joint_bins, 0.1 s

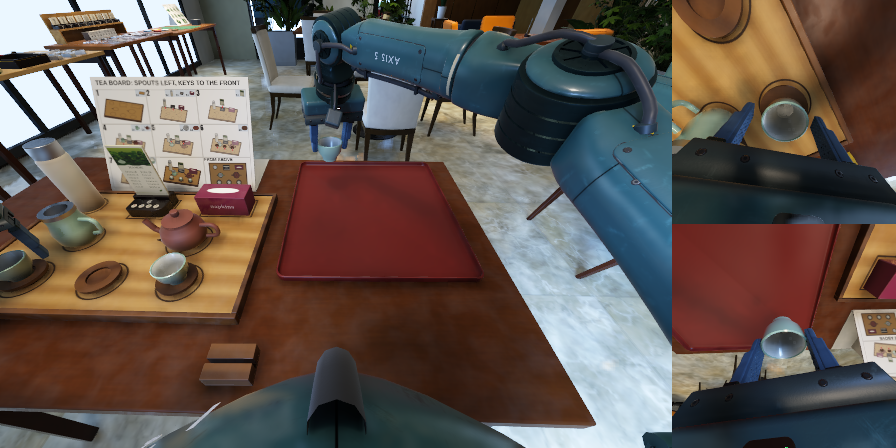R joints 107 -2 -102 44 -80 77 -148, 639 16 934, 32 8 -94, -24 97 0, 56. L joints 94 85 -94 76 -90 90 -145, 394 599 815, 0 0 -100, -69 72 0, 79. Torso joints 245. Base. Head 0 43. Camera 112 0 1178, 73 0 -68, 0 -100 0

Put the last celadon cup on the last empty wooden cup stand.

128 128 128 128 128 128 128 108 129 128 129 128 128 130 128 184 128 128 128 128 128 128
